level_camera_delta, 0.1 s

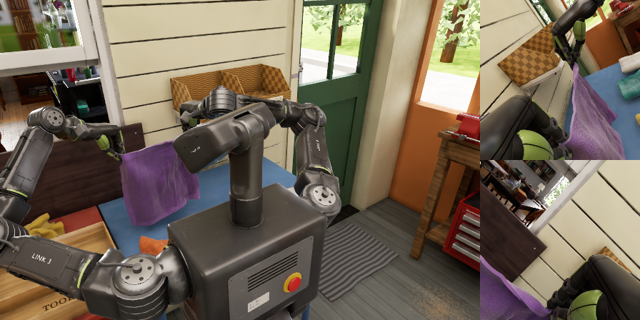R -177 401 981, -24 90 37, -63 -44 65, 0, tips 12 39 125, 22 48 125, 3 51 127, -12 47 122, -28 49 109. L -360 428 860, 23 95 21, -53 30 -79, 0, tips 16 -39 125, 23 -51 126, 3 -49 125, -12 -47 121, -28 -48 109. Base. Camera 1536, -1 46 89, 100 2 0

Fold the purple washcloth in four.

R506514495499499498500t507535483i497482492m502490495r500500500l500500500 L499494494507500507500t503467484i496520491m502508496r500500500l500500500 B500500500
